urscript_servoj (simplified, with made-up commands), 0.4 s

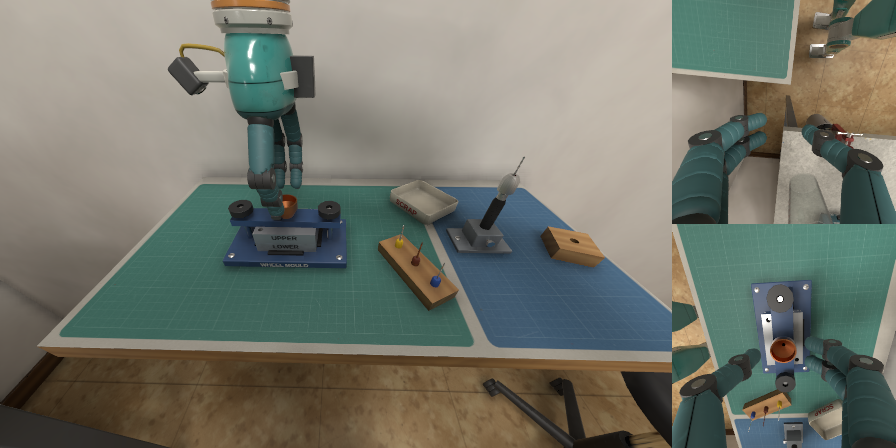R joints 86 19 -66 83 77 -94 81, 431 66 93, -2 1 -100, 100 -3 -2, 48, tips 0 -34 146, 12 31 147, -12 31 147. L joints 106 103 -109 138 -89 67 -126, 296 337 131, 0 0 -100, -100 -2 0, 38, tips 0 28 145, 12 -27 147, -12 -27 147. Torso joints 476. Base. Head 0 40. Camera 193 0 238, 76 0 -64, 0 -100 0
right: servoj([1.5000, 0.3246, -1.1603, 1.4446, 1.3431, -1.6331, 1.4063])
right: rq_move(157)
right: set_thumb([0.000, -0.034, 0.146])
right: set_index([0.012, 0.031, 0.147])
right: set_middle([-0.012, 0.031, 0.147])
left: servoj([1.8420, 1.7921, -1.9020, 2.4001, -1.5552, 1.1672, -2.2008])
left: rq_move(178)
left: set_thumb([0.000, 0.028, 0.145])
left: set_index([0.012, -0.027, 0.147])
left: set_middle([-0.012, -0.027, 0.147])
set_torso([0.476])
set_base([0.000, 0.000, 0.0000])
set_head([-0.0007, 0.7009])

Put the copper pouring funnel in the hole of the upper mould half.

right: servoj([1.5374, 0.4202, -1.1149, 1.6164, 1.4241, -1.7015, 1.4958])
right: rq_move(134)
right: set_thumb([0.000, -0.040, 0.145])
right: set_index([0.012, 0.038, 0.147])
right: set_middle([-0.012, 0.038, 0.146])
left: servoj([1.8422, 1.7915, -1.9019, 2.4008, -1.5555, 1.1675, -2.1994])
left: set_index([0.012, -0.027, 0.146])
